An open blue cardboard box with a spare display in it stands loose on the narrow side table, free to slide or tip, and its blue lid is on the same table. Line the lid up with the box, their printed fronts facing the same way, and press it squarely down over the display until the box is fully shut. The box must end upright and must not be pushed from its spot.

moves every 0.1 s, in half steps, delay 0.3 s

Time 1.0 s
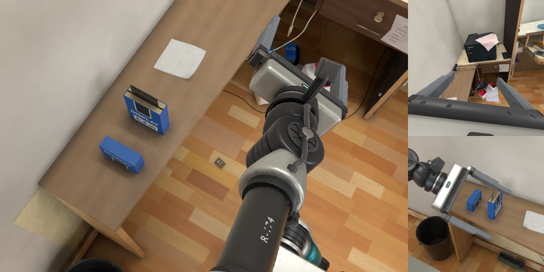C570 R545651344529546584583532454128e499580209

hold
R488510498500494497500
R471524494500484497500
R448540490500472494500
R431552486499462492500
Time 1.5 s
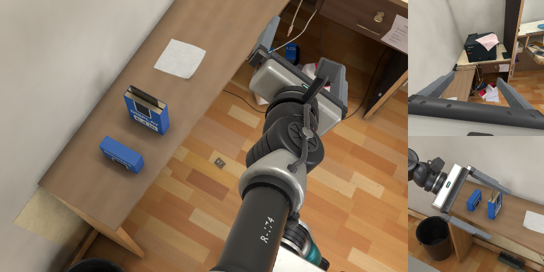C570 R545651344529546584583532454128e499580209

R419560481499458489500
R414564477499454489500
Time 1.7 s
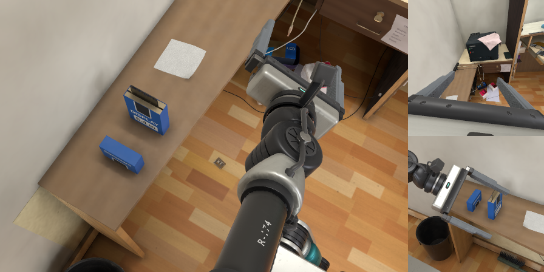C570 R542653343525545585586531458128e498581208

R413568476499454489500
R413570473499452489492
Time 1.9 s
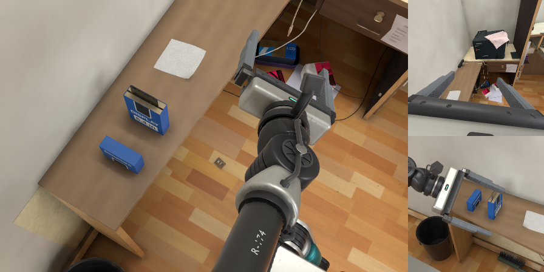C570 R536657342517545588590528468128e496583208

R413570473499452489500
R412568470499452489491
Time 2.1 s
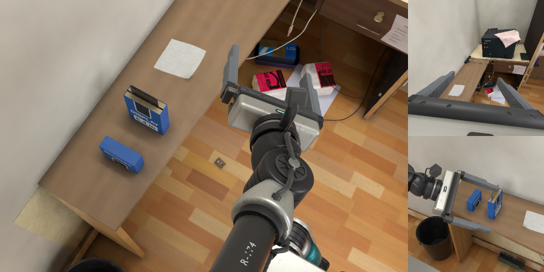C570 R529663340507545589595525480128e493588206

R414568469499454489500
R413570466499454489493
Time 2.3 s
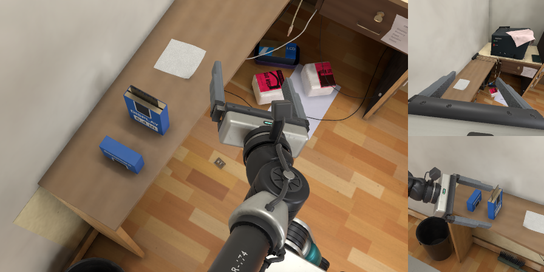C570 R522669338496545589597522493120e490593206

R415572465498454490500
R416572463498452490493
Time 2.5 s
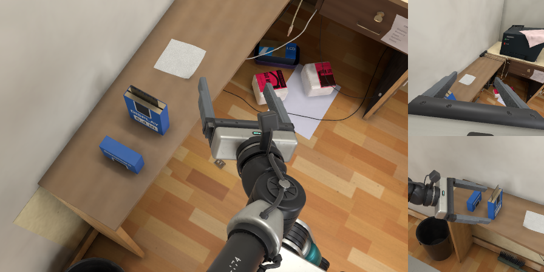C570 R515674336486545588598519506113e487599206

R416572463499452489500
R417574462499452489493
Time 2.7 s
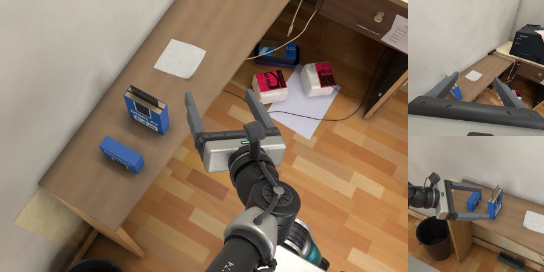C570 R507680333476546586597515519106e484605205

R419574460499452489500
R420576461499454489493
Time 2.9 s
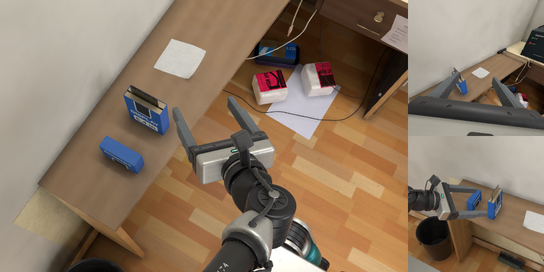C570 R500686330466547581594513532099e482611206

R423576461499454489500
R424578462499454489495
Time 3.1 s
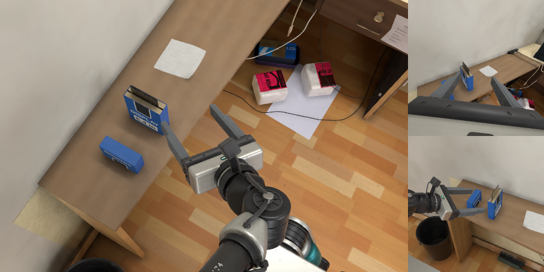C570 R494692327457549576589509544092e481617206

R430578465498454490500
R435576469499454492500
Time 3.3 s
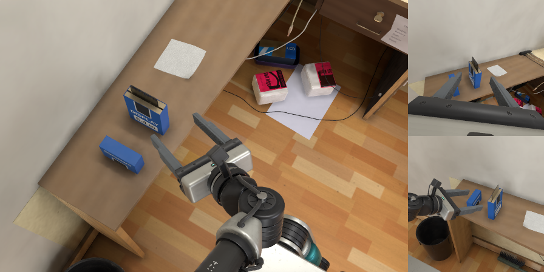C570 R487698324449550570583506556085e480623207

R444572473499460492500
R451564477499464492500
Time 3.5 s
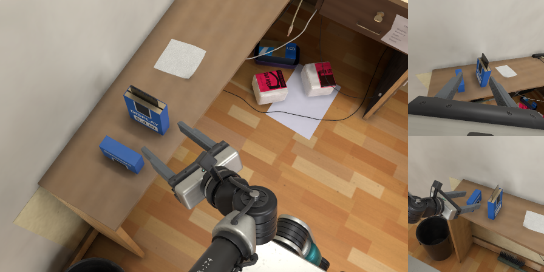C570 R482703321444552565577504563080e479629208

R462554483498470493500
R471546491500474494500
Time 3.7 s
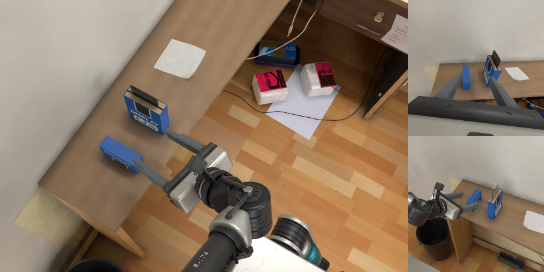C570 R475711318436554555566502575080e478635211

R481534494500482497500
R490520497500490497500
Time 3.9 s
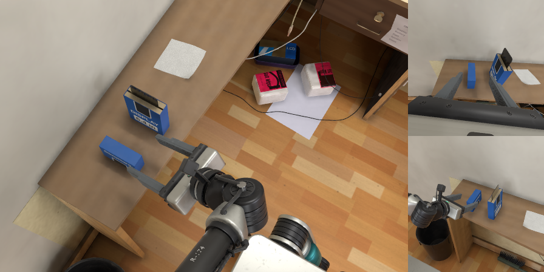C570 R471716316432555548558501581080e478640212

hold
hold
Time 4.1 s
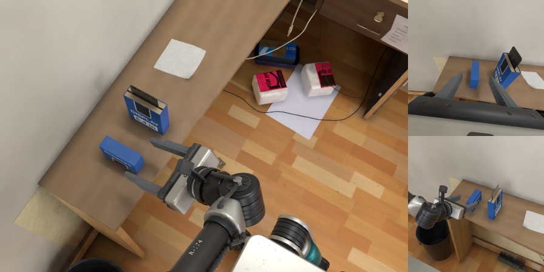C570 R469719316430556544554500584080e478644215

hold
R483514511500498500500
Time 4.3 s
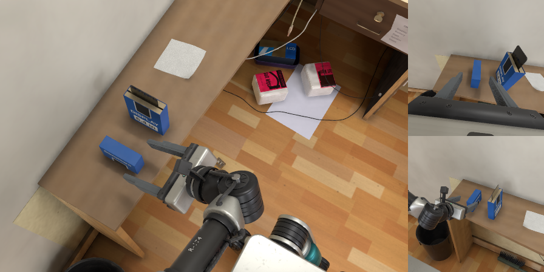C570 R468722315429557541550500586080e479646216

R465530523
R450546531
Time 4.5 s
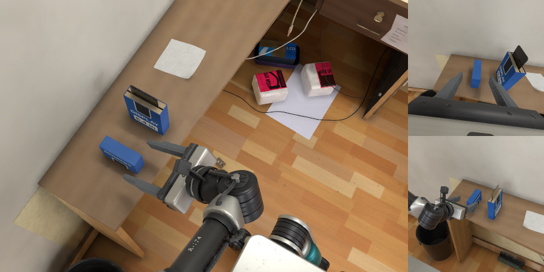C570 R468722315429557541550500587080e479646216

R445550534500500500492
R446548533500500500500
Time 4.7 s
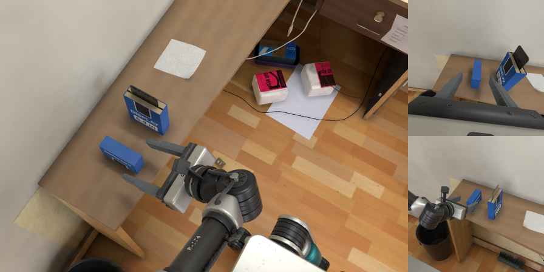C570 R468722316429557541550500587080e479646216

R450542531500500500488
R455534525
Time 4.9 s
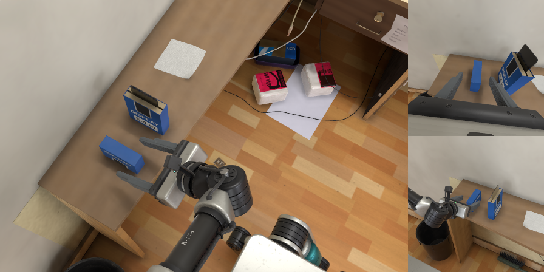C570 R462727319428557540549500587080e479648218

R465528520
R474522515
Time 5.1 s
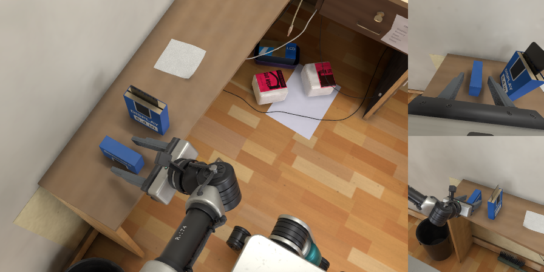C570 R458731322428557540549500587067e479650220

R481514510
hold
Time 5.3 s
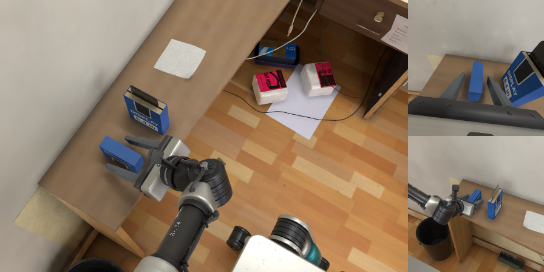C570 R454734324428557540549500587067e480651221

R495504503500500500497
R499502502
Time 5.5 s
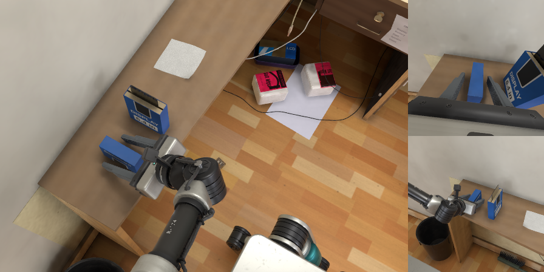C570 R452735325428557540549500587067e480652222

R500502500500500500461
R500500500
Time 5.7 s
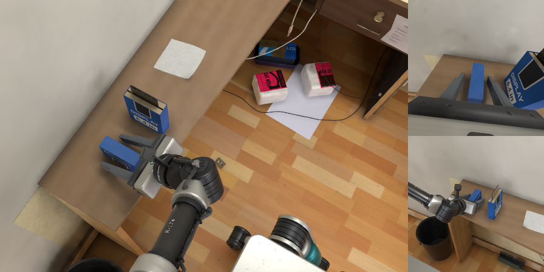C570 R451736325428557540549500587066e480653223

hold
hold
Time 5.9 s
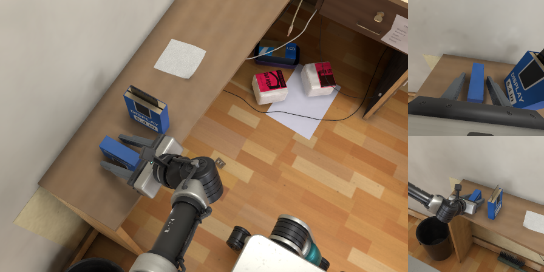C570 R451736325428557540549500587054e480653223

hold
R500500500500500500493
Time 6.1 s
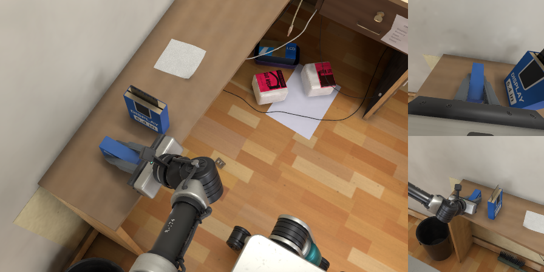C570 R451736325428557540549500587029e480653223

R500500500500500500504
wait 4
R500474500
R500446500
R503412505
R508394515
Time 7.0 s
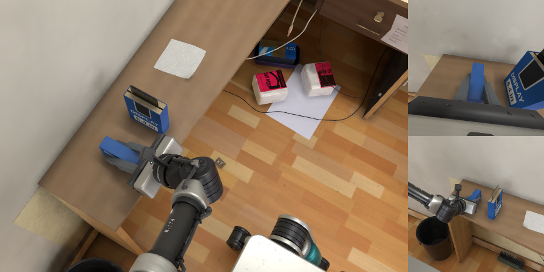C570 R451736325429557540549500587029e480653223

R517382530
R525378542
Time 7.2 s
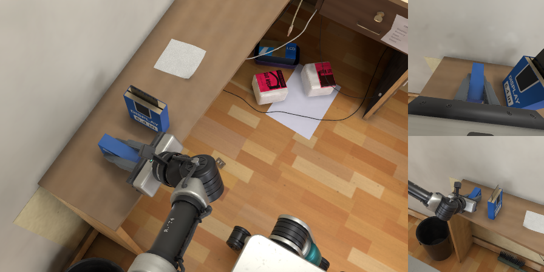C570 R451731325428557540549500587029e480651222

R533382554
R536388562
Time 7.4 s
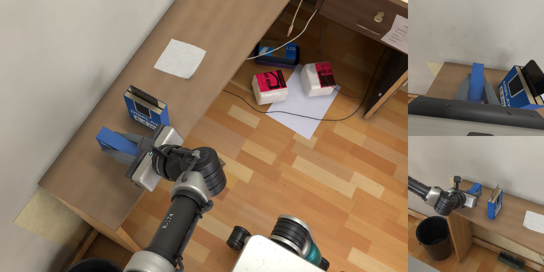C570 R452722327429557540549500587029e479645222

R540400568
R540414570
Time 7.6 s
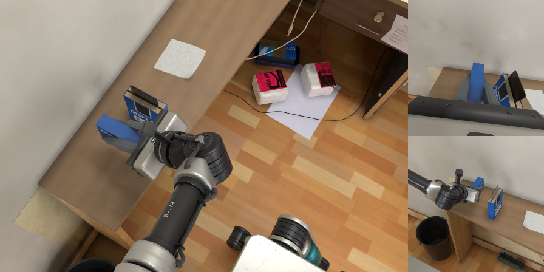C570 R454712330429557540549500587029e479639224

R540432568
R536452562
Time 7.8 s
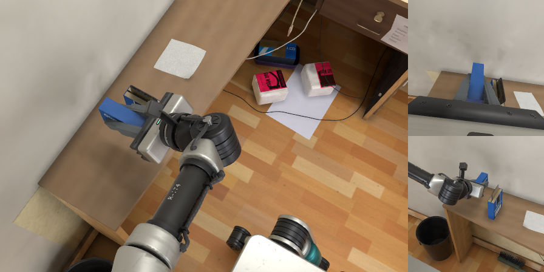C570 R457703336429557540549500587029e479634228

R530480551501500498500
R523504538e510512537
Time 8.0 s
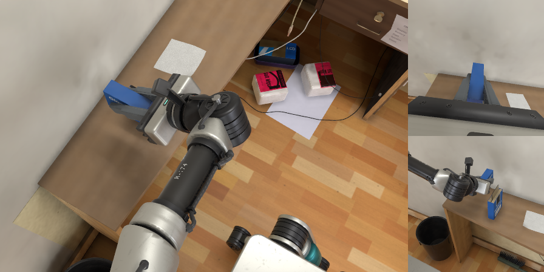C570 R460697340429557540549500587029e480630233

R512512523e504514519
R507510511500502500500e502512510
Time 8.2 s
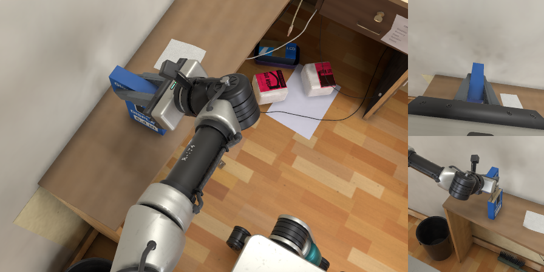C570 R463692346429558540549500587029e482628238

hold
hold
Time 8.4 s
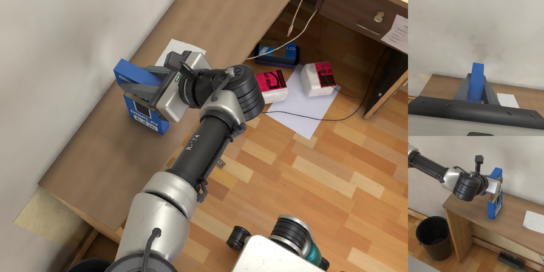C570 R465692349429558540549500587029e483628242

hold
hold
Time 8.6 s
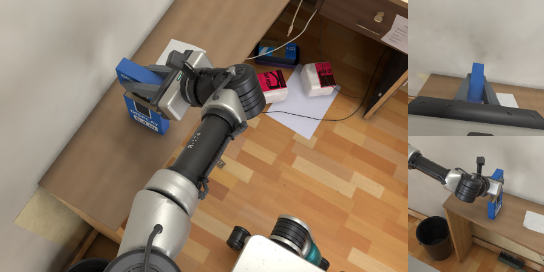C570 R466693350429558540549500587029e483630243

R500514500
R500528500
R500540500
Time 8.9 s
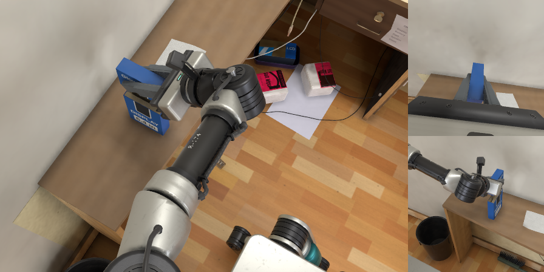C570 R466693350429558540549500587029e483630243

R500542500
R500540500
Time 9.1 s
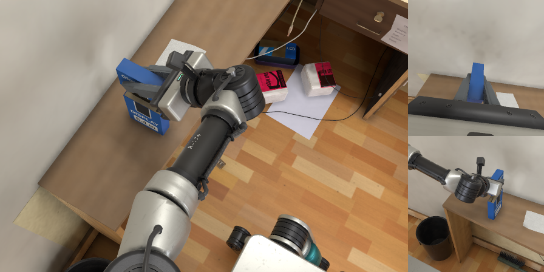C570 R466694350429558540549500587029e483630243

R500536500
R500528500
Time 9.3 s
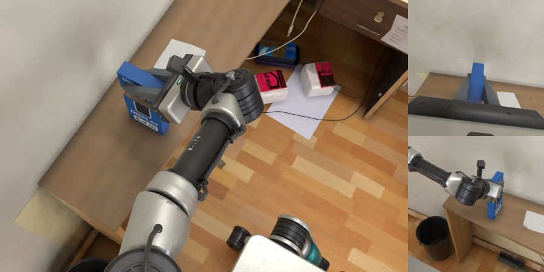C570 R466697350429558540549500587029e483632244

R500522500501500498500
R500518500
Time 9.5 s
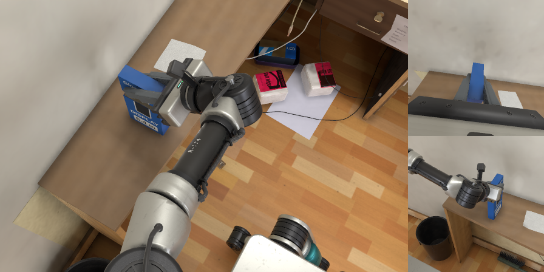C570 R465700350429558540549500587029e483633244

R500514500
R500514500
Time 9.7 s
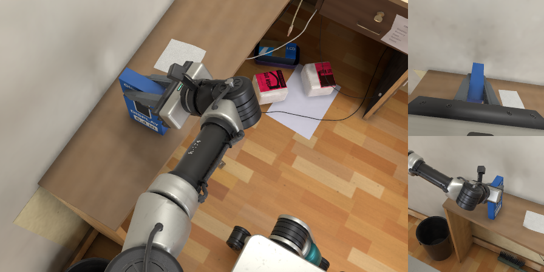C570 R465703350429558540549500587029e483635244

R500512500
R500514500
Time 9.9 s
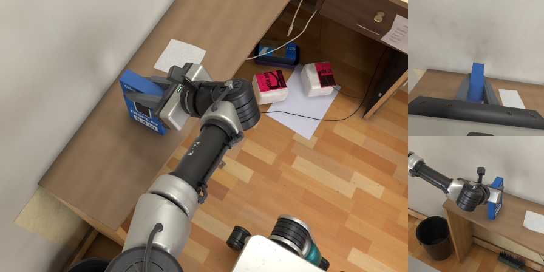C570 R466705350429558541549499587029e483636244

R500514500
R500514500
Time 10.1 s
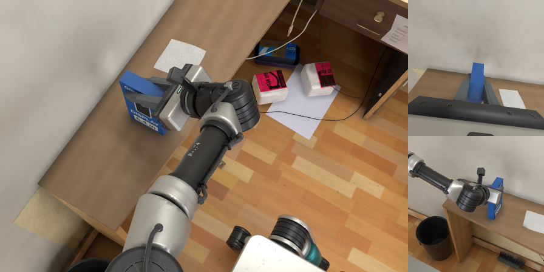C570 R465705350429558541549499587029e483636245

hold
hold
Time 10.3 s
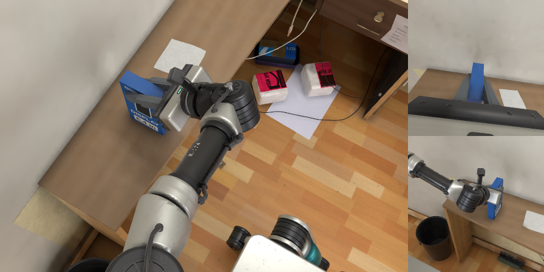C570 R465706350429558541549499587029e483637245

R502508501
R502502501498500499530
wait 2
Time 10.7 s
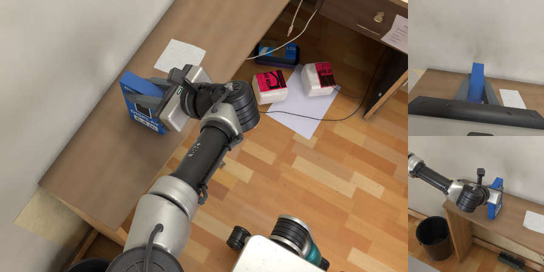C570 R465706350429558541549499587029e483637245

hold
R501496498500500500512
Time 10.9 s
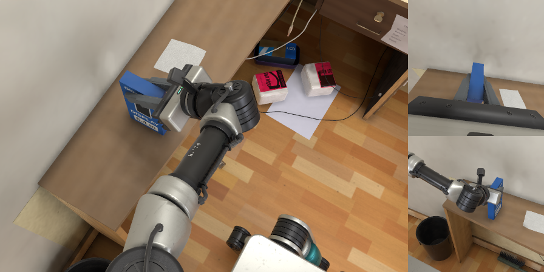C570 R466706350429558540549500587040e483637245

R516484490
R532470480500500500508
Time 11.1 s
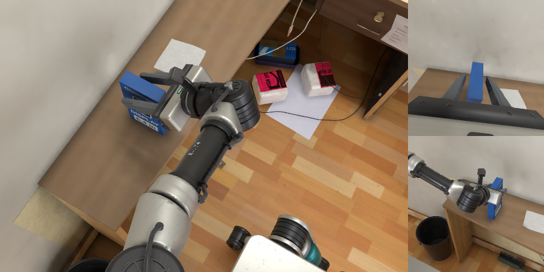C570 R466706350429558540549500587059e483637245

R553452469e496476486
R565438463e496474486
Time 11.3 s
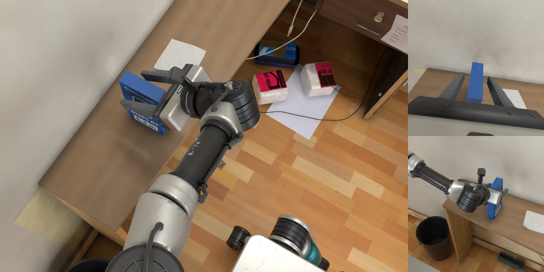C570 R466706350429558540549500587071e483636245

R566428462e498464487
R565424463
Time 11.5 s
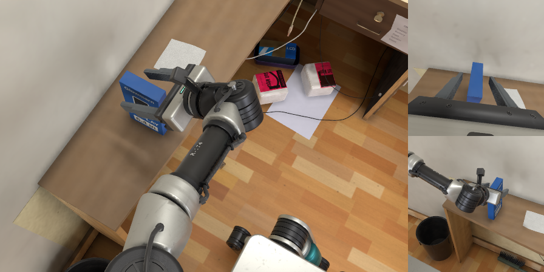C570 R468704349429558540549500587079e483635244

R556428468
R547434472
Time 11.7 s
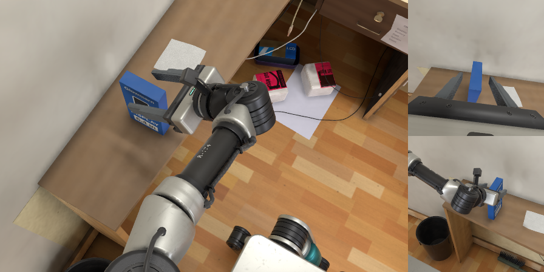C570 R473699346430558541550499587079e483633243

R538442477
R531452482
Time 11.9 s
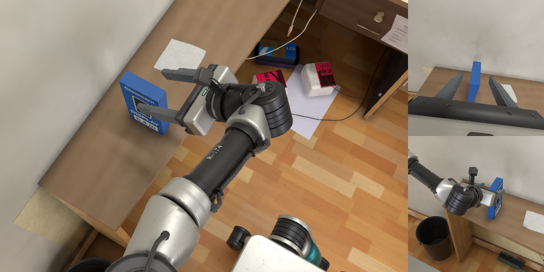C570 R478693343430558541550499587079e483630242

R520470488
hold
